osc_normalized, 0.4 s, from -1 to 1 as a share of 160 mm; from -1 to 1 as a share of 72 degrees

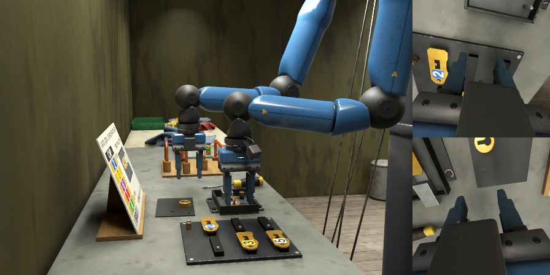R 526 -106 77, 0 0 -100, 100 -1 0, 50. L 425 119 64, 0 -1 -100, -100 1 0, 44. Base. Camera 625 1065 356, -13 -98 -14, -99 13 -1

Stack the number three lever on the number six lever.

[0.000, 0.000, 0.000, 0.000, 0.000, 0.000, -0.06, 0.049, 0.630, -0.021, 0.000, 0.000, 0.000, 0.06, 0.000, 0.000, 0.000]
